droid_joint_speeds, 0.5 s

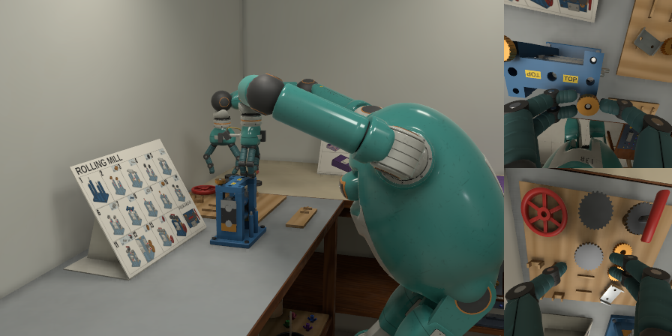R joints 115 85 -91 82 -75 85 26, 555 -412 917, -1 0 -100, -100 8 1, 62, tips 0 -40 145, 12 39 146, -12 39 146. L joints 138 30 -88 88 -65 83 -16, 435 -89 973, 0 1 -100, -18 -98 -1, 28, tips 0 23 129, 12 -22 130, -12 -21 130. Torso joints 395. Base. Camera 313 1592 1369, 7 -97 -22, -100 -7 -1

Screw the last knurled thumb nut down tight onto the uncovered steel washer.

[0.00, 0.00, 0.00, 0.00, 0.00, 0.00, 0.00, 0.51, 0.000, 0.000, 0.000, 0.000, 0.000, 0.000, 0.000, 0.000, 0.000, 0.21, -0.01, -0.29, -0.01, 0.24, -0.20, 2.10, 0.78, 0.000, 0.000, 0.000, 0.000, 0.000, 0.000, 0.000, -0.002, 0.000, 0.000, 0.000, 0.000, 0.000]
